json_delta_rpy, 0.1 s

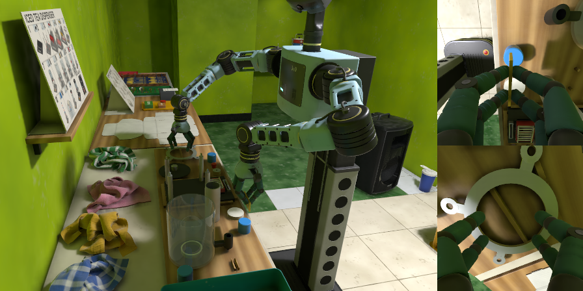R 475 -372 841, 0 0 -100, 86 -51 0, 61, tips 19 -39 131, 19 39 131, -19 39 131, -19 -39 131. L 338 235 916, 0 1 -100, 100 -2 0, 0, tips 19 8 130, 19 -7 131, -19 -8 131, -19 7 131. Base. Camera 640 1082 1484, -21 -89 -40, -97 23 2

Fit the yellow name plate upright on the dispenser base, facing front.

{"right": {"grip": 0.56}, "left": {"position": {"x": -2.2, "y": -22.8, "z": -1.7}}}
